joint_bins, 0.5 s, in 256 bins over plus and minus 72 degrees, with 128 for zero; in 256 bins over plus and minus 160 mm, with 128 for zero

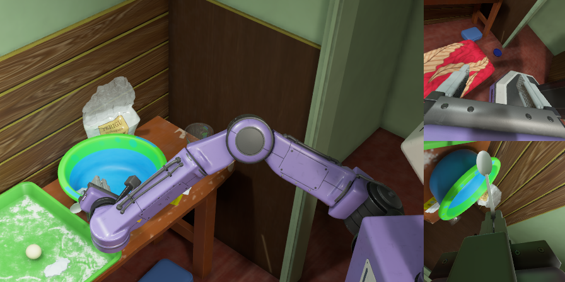R joints 121 23 24 76 34 106 129, 635 -468 700, 18 -94 -27, 81 -1 58, 7. L joints 91 48 74 103 128 57 -74, 445 25 604, -22 -79 -57, -96 7 27, 94. Torso joints 398. Camera 506 607 1713, -9 -77 -63, -100 8 4

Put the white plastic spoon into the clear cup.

159 160 115 150 125 97 105 0 128 128 128 128 128 128 128 255 128
